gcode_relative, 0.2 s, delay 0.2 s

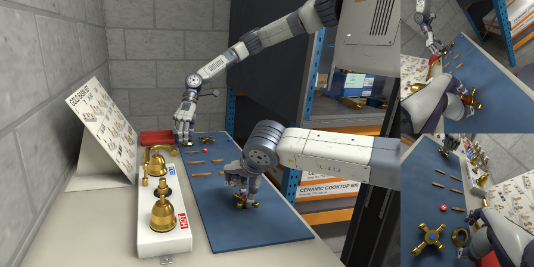R 522 -363 42, 0 0 -100, 50 86 0, 62, tips 15 8 124, 24 85 125, 6 85 125, -10 40 66, -21 39 59. L 443 64 34, 0 0 -100, 0 100 0, 11, tips 15 -28 125, 15 -63 126, 6 -45 62, -10 -44 56, -22 -42 51. Base. Camera 680 586 416, -20 -92 -35, -98 21 2

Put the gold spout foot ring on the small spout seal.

T1 G91 G1 X-0.5 Y0.1 Z-5.9 A0.0 B0.0 C0.0 S51.3
T1 M100 (thumb) 0.0 3.0 0.0
T1 M100 (index) 0.0 -2.6 0.0
T1 M100 (middle) 0.0 -2.6 0.0
T2 G91 G1 X0.0 Y0.0 Z0.0 A0.0 B0.0 C0.0 S0.0
T2 M100 (thumb) -0.4 -1.3 -0.6
T2 M100 (index) 1.1 2.7 -1.8
